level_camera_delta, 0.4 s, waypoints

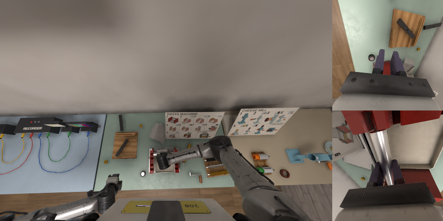R -16 881 -5, 0 98 21, 3 21 -98, 24. L -305 771 -139, -21 92 32, 5 -32 95, 18. Base. Head 0 69. Camera 1876, 0 93 36, 100 0 0

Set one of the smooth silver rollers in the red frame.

R501505500500500501515 L500500500 B500500500 E501500
